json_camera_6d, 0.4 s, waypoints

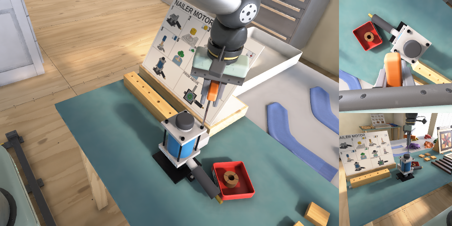R 97 -32 576, -9 70 71, -97 -23 10, 19. Camera 1474, 9 -70 -71
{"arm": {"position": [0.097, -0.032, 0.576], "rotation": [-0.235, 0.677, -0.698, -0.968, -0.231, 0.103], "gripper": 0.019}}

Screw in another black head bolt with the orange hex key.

{"arm": {"position": [0.096, -0.032, 0.576], "rotation": [0.649, 0.584, -0.488, -0.755, 0.414, -0.510], "gripper": 0.000}}
